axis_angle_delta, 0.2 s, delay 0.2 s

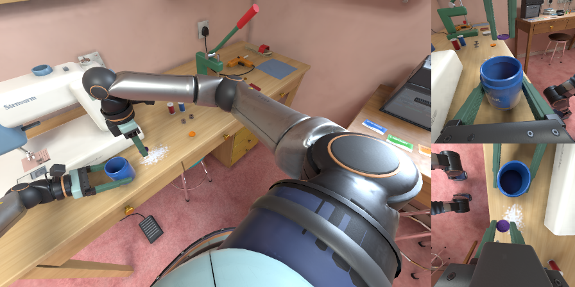R 484 -99 862, -1 -1 -100, 99 -12 -1, 28. L 507 -18 788, -16 -92 -37, -99 17 0, 68. Camera 95 -52 1283, 45 -43 -78, -69 -72 0

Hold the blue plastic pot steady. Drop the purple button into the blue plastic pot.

right position: 2.1 8.0 0.3; rotation: 0.03 0.02 1.00 6.1; gripper: 0.0
left position: 0.0 0.0 0.0; rotation: -0.33 0.92 -0.22 0.1; gripper: 5.8
